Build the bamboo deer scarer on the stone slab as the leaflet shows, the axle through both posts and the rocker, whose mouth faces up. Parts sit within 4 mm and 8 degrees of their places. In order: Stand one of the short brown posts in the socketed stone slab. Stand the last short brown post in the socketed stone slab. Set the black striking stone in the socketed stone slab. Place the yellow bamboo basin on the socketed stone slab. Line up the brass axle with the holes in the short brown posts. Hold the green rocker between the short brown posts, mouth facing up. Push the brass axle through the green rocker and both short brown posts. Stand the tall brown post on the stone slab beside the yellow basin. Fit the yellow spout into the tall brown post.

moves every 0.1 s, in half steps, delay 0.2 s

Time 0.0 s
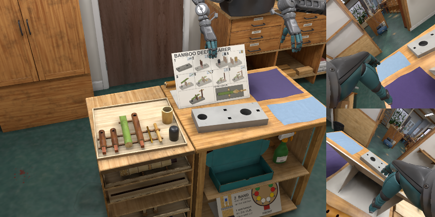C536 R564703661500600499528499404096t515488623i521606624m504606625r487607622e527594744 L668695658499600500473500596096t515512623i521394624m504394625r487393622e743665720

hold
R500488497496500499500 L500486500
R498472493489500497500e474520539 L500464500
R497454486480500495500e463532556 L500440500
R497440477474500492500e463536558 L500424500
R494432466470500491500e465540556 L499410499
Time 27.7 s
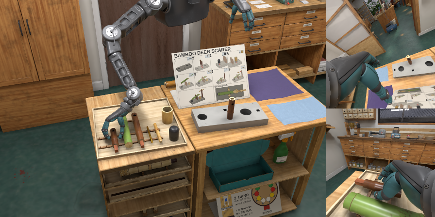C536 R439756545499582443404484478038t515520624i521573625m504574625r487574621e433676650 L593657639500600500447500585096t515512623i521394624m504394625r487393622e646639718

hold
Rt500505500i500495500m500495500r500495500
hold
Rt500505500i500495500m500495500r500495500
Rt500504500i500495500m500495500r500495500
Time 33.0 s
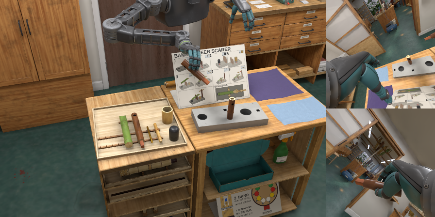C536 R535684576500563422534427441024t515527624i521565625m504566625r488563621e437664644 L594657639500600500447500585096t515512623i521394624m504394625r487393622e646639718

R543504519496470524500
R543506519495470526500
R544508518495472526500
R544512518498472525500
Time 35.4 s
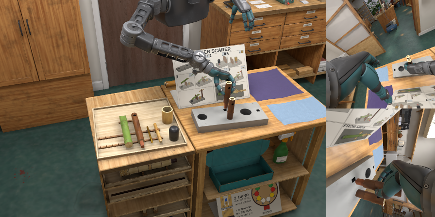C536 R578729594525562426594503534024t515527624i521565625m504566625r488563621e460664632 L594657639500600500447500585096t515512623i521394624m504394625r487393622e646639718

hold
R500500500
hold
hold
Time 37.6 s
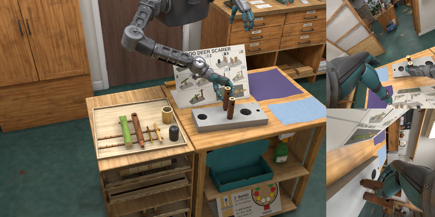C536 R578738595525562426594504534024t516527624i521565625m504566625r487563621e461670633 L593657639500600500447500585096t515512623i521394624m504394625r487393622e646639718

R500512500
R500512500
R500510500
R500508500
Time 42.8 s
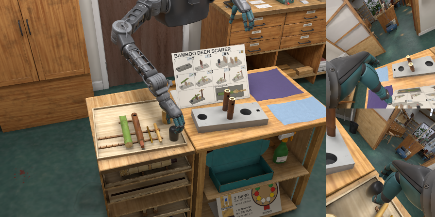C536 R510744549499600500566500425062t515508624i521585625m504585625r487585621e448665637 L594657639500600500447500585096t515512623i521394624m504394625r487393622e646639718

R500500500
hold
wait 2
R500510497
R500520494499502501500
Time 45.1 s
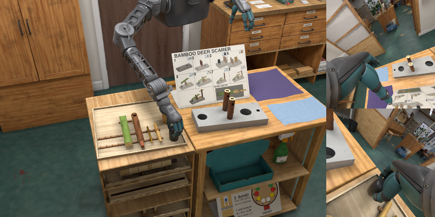C536 R510750548499600499565500424044t515513624i521572626m504572625r487571621e450668636 L594657639500600500447500585096t515512623i521394624m504394625r487393622e646639718

Rt500506499i500496499m500499499r500496500
Rt501515498i500491498m501497498
Rt502522496i500487497m501495497
R500498500t502523496m501493498
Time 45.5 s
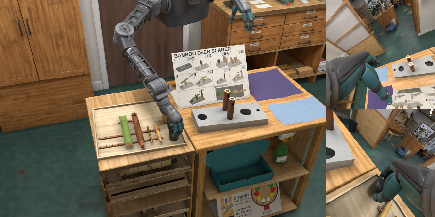C536 R510750548499600499565500424042t515514624i521571625m504570626r487566621e450668636 L594657639500600500447500585096t515512623i521394624m504394625r487393622e646639718

R500484500t501515498i499491498m500495499
R500466500i499491498
R500450497t501515498i499490498m500494498
R499442496t501518497i500489498
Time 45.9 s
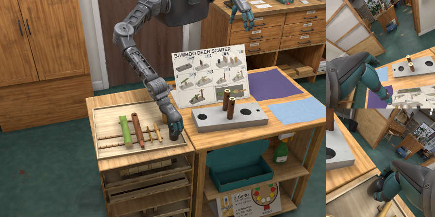C536 R510749548499600499565500424040t515516624i521571625m504571625r487566621e450667637 L594658639500600500447500585096t515512623i521394624m504394625r487393622e646639718

R500448497t501520497i500487498m500493498
R500458500t501521496i500487497
R500476500
hold
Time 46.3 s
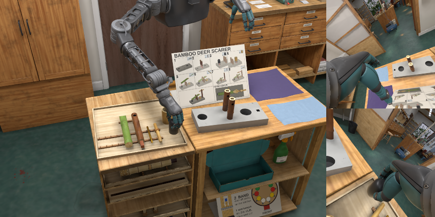C536 R510739548499600499565500424040t515516624i521571626m504571625r487566621e447664637 L593657639500600500447500585096t515512623i521394624m504394625r487393622e646639718

hold
hold
hold
R513486510500494500500
R529474522499486499500e494486500
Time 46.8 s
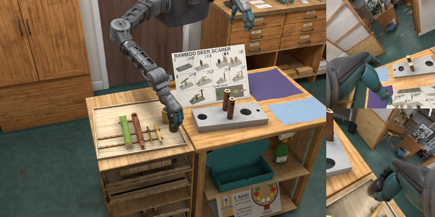C536 R510737548499600499565500424040t515516624i522571626m504571625r487566621e446663638 L594657639500600500447500585096t515512623i521394624m504394625r487393622e646639718

R546470536499482499500
R556476546501480499500
R567480557501480499500
R574484561500478500500
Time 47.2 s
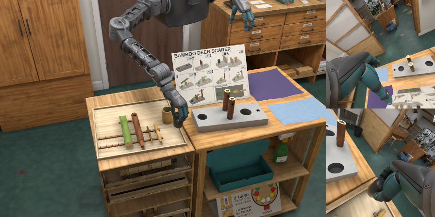C536 R517732554499600498572499431040t515516624i522571626m504571625r487566621e445661638 L593657639500600500447500585096t515512623i521394624m504394625r487393622e646639718

R576488563500478500500
R576492563500478500500e517498491
R574498561500478497500e517494491
R572506558500478497500
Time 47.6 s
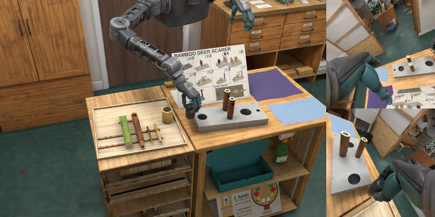C536 R533730566500600499582499443040t515516624i522571626m504571625r487566621e446661637 L593657639500600500447500585096t515512623i521394624m504394625r487393622e646639718

R556522546500480500500
R537534531500484500500t503521496
R517540514500490500500
R504534504
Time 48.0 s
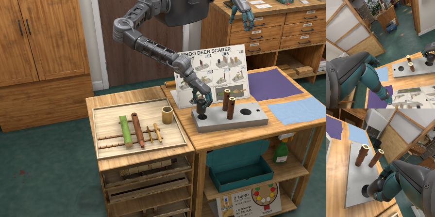C536 R546733578501600498590499456040t515516624i522571626m504571626r487566621e450661635 L594657639500600500447500585096t515512623i521394624m504394625r487393622e646639718

R500518500
R500506497
hold
hold
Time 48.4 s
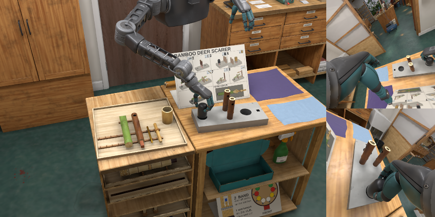C536 R547739579501600498591499459040t515516624i522571626m504570625r487566621e453664635 L593657639500600500447500585096t515512623i521394624m504394625r487393622e646639718

hold
R500500500
R501504499
R501508499
R501510499
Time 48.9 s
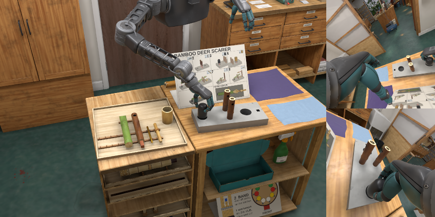C536 R547740579501600498591499459040t515516624i522571626m504570625r487566621e453664635 L593657639500600500447500585096t515512623i521394624m504394625r487393622e646639718

R500510500
R500508500
R500508500
R501508499
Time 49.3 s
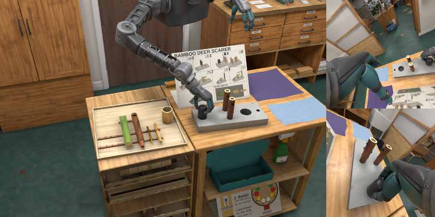C536 R547742579501600499591499459040t515516624i522571626m504570625r487566621e454665635 L593657639500600500447500585096t515512623i521394624m504394625r487393622e646639718

R500508500
R500508500
R500508500
R500508500
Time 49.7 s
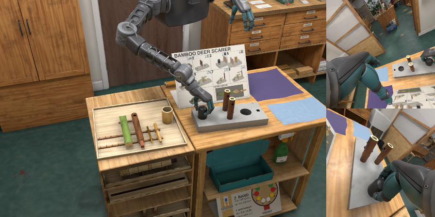C536 R548744579501600498591499459040t515516624i522571626m504570625r487566621e454666634 L593657639500600500447500585096t515512623i521394624m504394625r487393622e646639718

R499508499
R499510499
R501508499
R503508500
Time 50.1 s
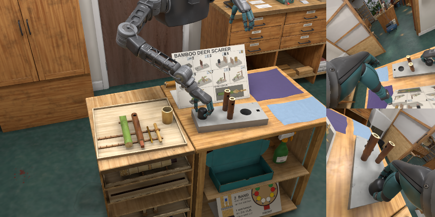C536 R547747579501600498591499459040t515516624i522571626m504570625r487566621e455667634 L593657639500600500447500585096t515512623i521394624m504394625r487393622e646639718

R501508499
R500510500
R500508500
R500508500
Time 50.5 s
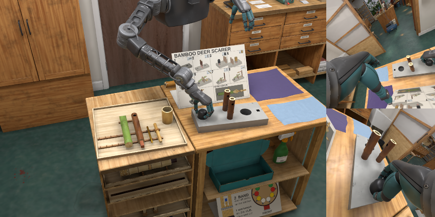C536 R548749578501600498591499459040t515516624i522571626m504570625r487566621e455668634 L593657639500600500447500585096t515512623i521394624m504394625r487393622e646639718

R500506500
hold
hold
R500502500t500511499i499493499m500496499
Rt500499500i500499500m500499500
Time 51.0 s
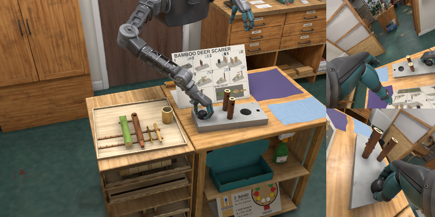C536 R548750579501600498591499459041t515515624i521571626m504570625r487566621e456669634 L593657639500600500447500585096t515512623i521394624m504394625r487393622e646639718

Rt500498500i500502500m500502500r500502500
Rt500496500i500504500m500505500r500505500
Rt500492500i500513500m500514500r500516500
Rt500487500i500517500m500517500r500517501
Rt500492500i500513500r500515500
Rt500497500r500510500
Rt500501500i499501500
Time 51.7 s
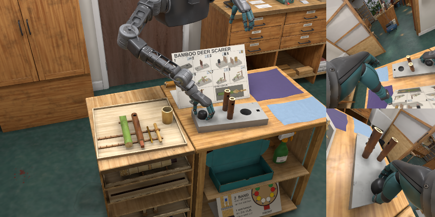C536 R548751579501600498591499459062t515506625i522584626m504583626r487580622e456669634 L593657639500600500447500585096t515512623i521394624m504394625r487393622e646639718

hold
R500488500t500501500
R500466500
R490444499e480472503
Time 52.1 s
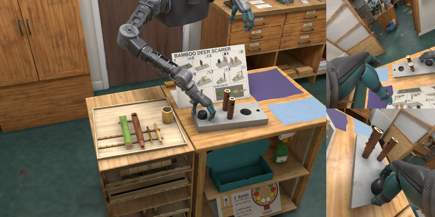C536 R548751579501600498591499459071t515504624i521590626m504589626r487589622e456669634 L593657639500600500447500585096t515512623i521394624m504394625r487393622e646639718

R475434500
R449440504
R419460508
R401480510
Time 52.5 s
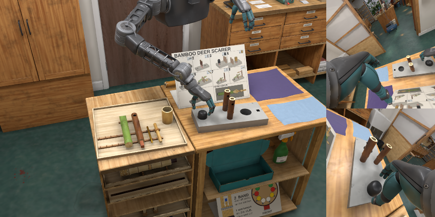C536 R545741578501600498591499459071t515504624i521590626m504589626r487589622e452664635 L594657639500600500447500585096t515512623i521394624m504394625r487393622e646639718

R394490509501500501500
R397496508
R397502508
R404510510
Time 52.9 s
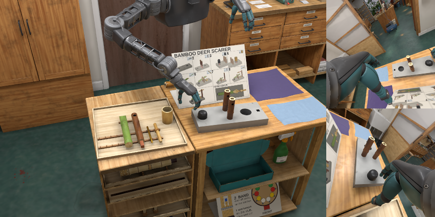C536 R526735580500600498591499458071t515504624i521590626m504589626r487589622e437661643 L593658639500600500447500585096t515512623i521394624m504394625r487393622e646639718

R418522507
R445530502
R475536500
R494530500
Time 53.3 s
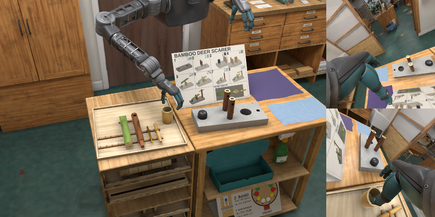C536 R506737582500600498591499458071t515504624i521590626m504589626r487589622e426659653 L593658639500600500447500585096t515512623i521394624m504394625r487393622e646639718

R501518501
hold
hold
hold
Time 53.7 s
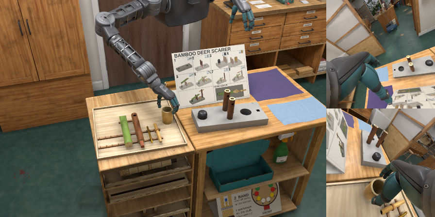C536 R503743582500600499591499458071t515504624i521590626m504589626r487589622e426659653 L594657639500600500447500585096t515512623i521394624m504394625r487393622e646639718

hold
R500510500501498501500
R497522500
R497528500501500501500
R499524501
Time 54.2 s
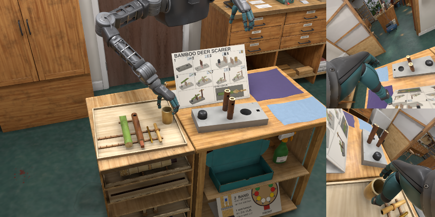C536 R503744582499600499591500459071t515504624i521590626m504589626r487589622e426660653 L593657639500600500447500585096t515512623i521394624m504394625r487393622e646639718

R499514501
R500506500
hold
hold
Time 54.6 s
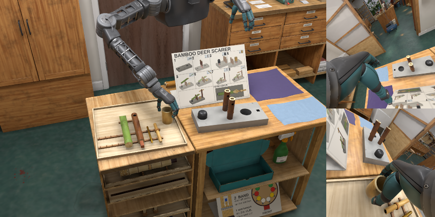C536 R502748583499600500591501459071t515504624i521590626m504589626r487589622e427661652 L594657639500600500447500585096t515512623i521394624m504394625r487393622e646639718

Rt500505500i500498500m500495500r501496500
hold
Ri500498500m500495500r500496500
Rt500504500i500498500m500495500r500496500
Rt500504500i500498500m500495500r500495500
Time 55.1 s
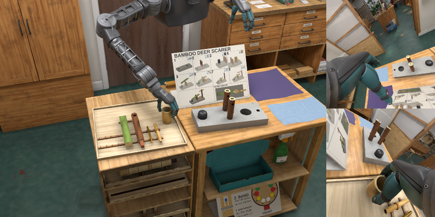C536 R502748582499600499591501459064t515508624i521588626m504585626r488586622e427661651 L593657639500600500447500585096t515512623i521394624m504394625r487393622e646639718

Rt500504500i500497500m500495500r500495500
Rt500504500m500495500r500495500
Rt500504500i500497500m500494500r500495500
Rt500499500i500497500m500500499r500495500
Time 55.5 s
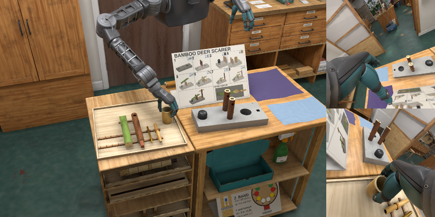C536 R502748582499600499591501459055t515512624i521585626m504580626r488580622e427661651 L593657639500600500447500585096t515512623i521394624m504394625r487393622e646639718

Ri500497500r500495500
Ri500497500r500494500
Ri501496500r500494500
Ri501495500r500494500
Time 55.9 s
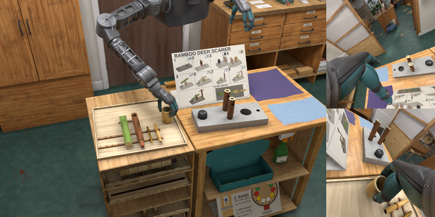C536 R502748582499600499591501459054t515511625i520582626m504579625r488574622e427661651 L593657639500600500447500585096t515512623i521394624m504394625r487393622e646639718

Ri500494500r500494500
Rt500501500i500499500r500497500
Rt500509499i500497499m500499500r500506500
Rt500516499i500494499m500497500
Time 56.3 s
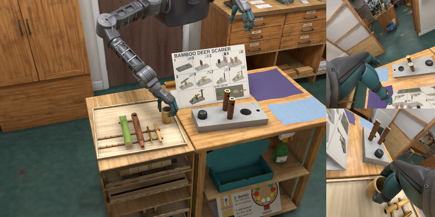C536 R502748582499600499591501459053t515510624i521577626m504579625r488567622e427661651 L594657639500600500447500585096t515512623i521394624m504394625r487393622e646639718

Rt501519497i499490498m500496499
R500498500t501517498i499489498m500495499
R500484500t501517497i499486498m501493499r500496499
R500466500r500496499
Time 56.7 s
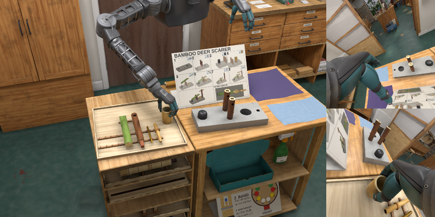C536 R502748582499600499591501459049t515515624i521578626m503579625r488573622e427661651 L593657639500600500447500585096t515512623i521394624m504394625r487393622e646639718

R500452500
R499448499t501518497i500487498m500494499
R500452500
R500464500
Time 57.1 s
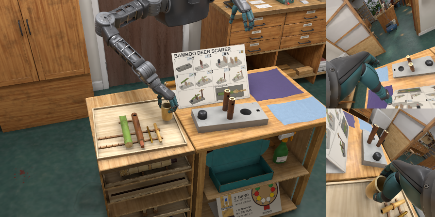C536 R502741583499600499591501459049t515514624i521577626m504578625r488570621e426660653 L593657639500600500447500585096t515512623i521394624m504394625r487393622e646639718

R501478499
hold
hold
hold
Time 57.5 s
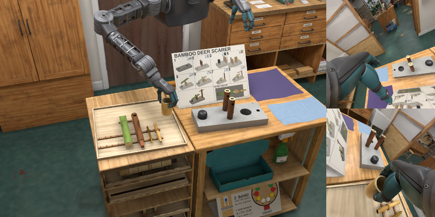C536 R503734582499600499591501459049t515514624i522577626m504578625r488570621e424658654 L593657639500600500447500585096t515512623i521394624m504394625r487393622e646639718

R501478501496496501500
R507452501494492503500
R518428501490486504500
R534420502486482506500t502518498i499488498
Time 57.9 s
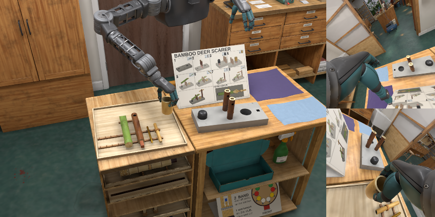C536 R503731583498600498592501461049t515514624i522577626m504578625r488570621e424658655 L594657639500600500447500585096t515512623i521394624m504394625r487393622e646639718

R551418505482478504500
R568422508482478504500e517490480
R581432509482478504500e528490469
R589442506480480503500e533492463
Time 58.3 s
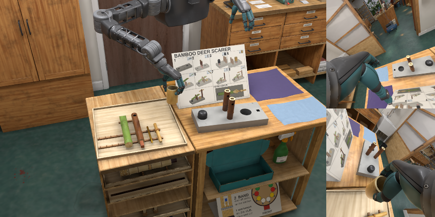C536 R511715583496599487596500473049t515514624i521577626m504578625r488570621e424656654 L593657639500600500447500585096t515512623i521394624m504394625r487393622e646639718

R593454507483482500500
R598462509486486500500
R602470507487488499500
R605478507489488497500
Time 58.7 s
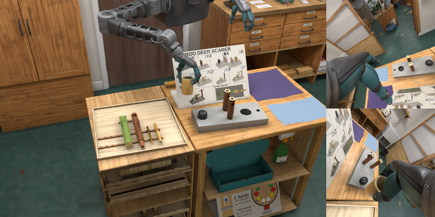C536 R530703584497596474599500487049t515514625i521577626m504578625r488570621e431654647 L593658639500600500447500585096t515512623i521394624m504394625r487393622e646639718

R605486507493490499500
R603494506497494497500e574494458
R605500504499496496500
R603506506501496496500
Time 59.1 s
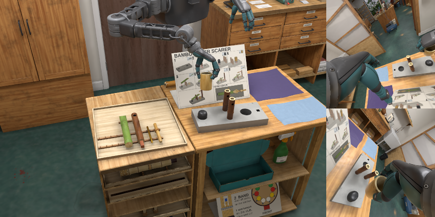C536 R553699585500595467600499495049t516514625i521577626m504578625r488570621e445655638 L593657639500600500447500585096t515512623i521394624m504394625r487393622e646639718

R605516507506496497500
R603522506510498498500
R600532503513498498500
R596540502516498498500
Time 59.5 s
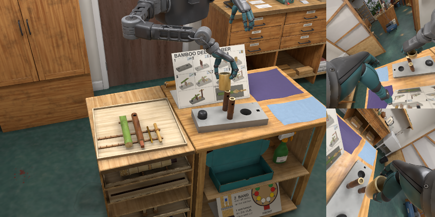C536 R575701586503595470600496497049t516514625i521577626m504578625r488570621e463655631 L593657639500600500447500585096t515512623i521394624m504394625r487393622e646639718

R589554503518496501500e600520494
R581564503520496503500
R565578499521496504500
R551588499521496501500
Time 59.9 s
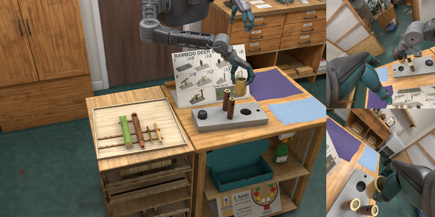C536 R595711587502598482600498499049t516514625i521577626m504578625r488570621e484659628 L593658639500600500447500585096t515512623i521394624m504394625r487393622e646639718

R531590500516496501500
R514582500510498501500
R504562499504498501500
R501544499
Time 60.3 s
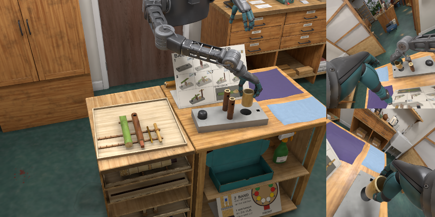C536 R604729588500600496600500502049t516514625i521577626m504578625r488570621e502669631 L594657639500600500447500585096t515512623i521394624m504394625r487393622e646639718

R499524499500500500500
hold
R500500500
R501500499
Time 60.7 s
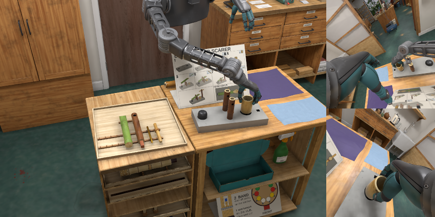C536 R604738588500600498600500502049t516514625i521577626m504578625r488570621e506674633 L593657639500600500447500585096t515512623i521394624m504394625r487393622e646639718

hold
R500500500
hold
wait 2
R500504500499500501500
